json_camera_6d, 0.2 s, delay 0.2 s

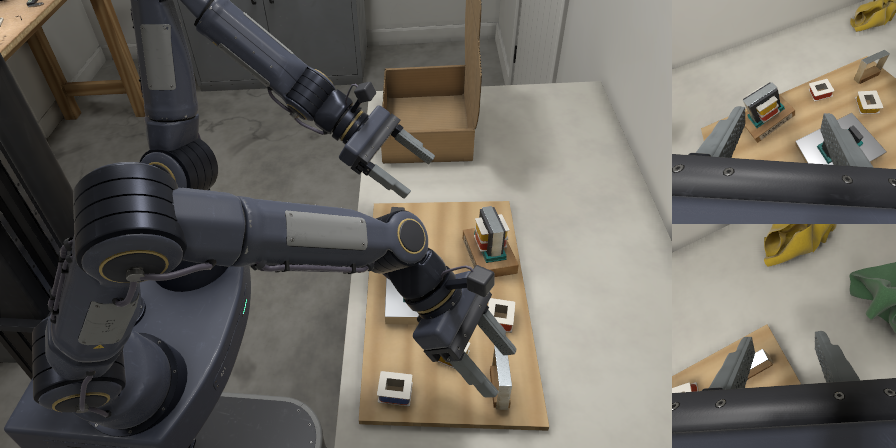R 209 187 778, 63 74 24, -51 63 -59, 60. L 134 -87 1015, 80 60 0, -54 71 -45, 76. Camera 850, -11 -73 -68
{"right": {"position": [0.209, 0.187, 0.778], "rotation": [0.582, -0.253, -0.773, -0.509, 0.628, -0.589], "gripper": 0.060}, "left": {"position": [0.134, -0.087, 1.015], "rotation": [0.268, -0.361, -0.893, -0.537, 0.714, -0.450], "gripper": 0.076}}

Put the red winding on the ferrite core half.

{"right": {"position": [0.209, 0.187, 0.777], "rotation": [0.582, -0.254, -0.773, -0.509, 0.627, -0.589], "gripper": 0.060}, "left": {"position": [0.184, -0.018, 0.998], "rotation": [0.496, -0.325, -0.805, -0.426, 0.717, -0.552], "gripper": 0.076}}
